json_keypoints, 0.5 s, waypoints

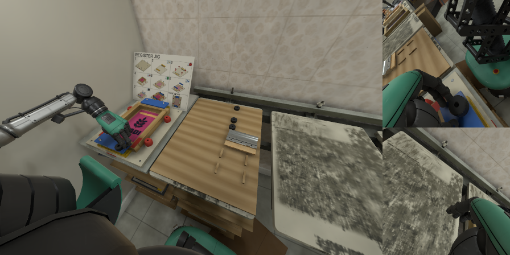R 442 -335 954, 2 -2 -100, 100 -2 2, 96, tips 15 -12 123, 21 106 124, 4 106 125, -13 107 122, -28 104 102. L 256 504 874, -1 -1 -100, -1 100 -1, 26, tips 14 -26 124, 24 -67 125, 6 -67 125, -10 -40 66, -21 -39 59. Base. Head 30 38. Camera 122 71 1285, 60 38 -71, 50 -87 -5
{"right": {"points": [439.8, -332.1, 1073.6, 384.5, -333.7, 952.4, 500.5, -335.5, 955.0], "thumb": [15.0, -12.1, 123.1], "index": [21.1, 105.7, 124.2], "middle": [4.0, 106.3, 125.3], "ring": [-12.5, 106.7, 121.6], "little": [-28.1, 104.4, 102.2]}, "left": {"points": [256.5, 505.3, 993.7, 255.5, 527.3, 873.5, 255.7, 481.4, 873.8], "thumb": [14.5, -26.3, 124.3], "index": [23.7, -67.3, 125.2], "middle": [6.4, -67.2, 125.4], "ring": [-9.9, -39.9, 66.0], "little": [-21.0, -39.0, 59.3]}, "base": [0.0, 0.0, 0.000], "head": [0.524, 0.664]}

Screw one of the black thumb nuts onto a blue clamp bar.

{"right": {"points": [438.2, -331.6, 1074.6, 383.1, -333.2, 953.2, 499.1, -335.0, 956.1], "thumb": [14.9, -12.0, 123.1]}, "left": {"points": [240.3, 505.3, 992.5, 239.5, 527.0, 872.3, 239.7, 481.1, 872.8], "thumb": [13.8, -26.2, 124.4], "index": [23.7, -66.7, 125.4], "middle": [6.0, -66.2, 124.8], "ring": [-10.0, -39.9, 65.4], "little": [-20.7, -38.9, 59.4]}, "base": [-0.6, -0.1, 0.001]}
